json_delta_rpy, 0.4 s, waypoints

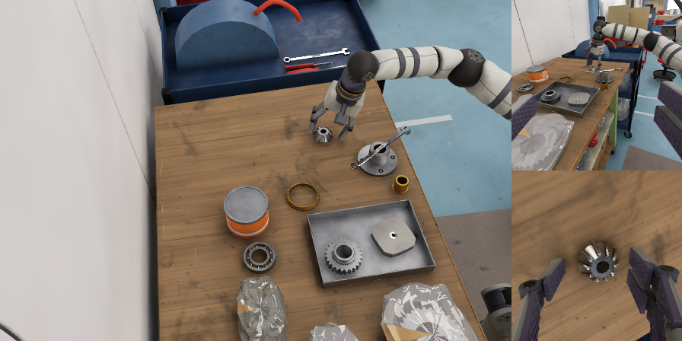R 566 -431 884, 25 -11 -96, 89 -37 28, 70. L 292 158 1081, 39 -91 -12, -92 -38 -4, 120. Camera 814 398 1840, -4 -61 -79, -99 14 -6

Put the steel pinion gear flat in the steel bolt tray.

{"right": {"position": {"x": 1.6, "y": -0.9, "z": -9.5}, "rotation": {"roll": 0.1, "pitch": -0.2, "yaw": 0.0}}, "left": {"position": {"x": -0.1, "y": -0.1, "z": 0.1}}}
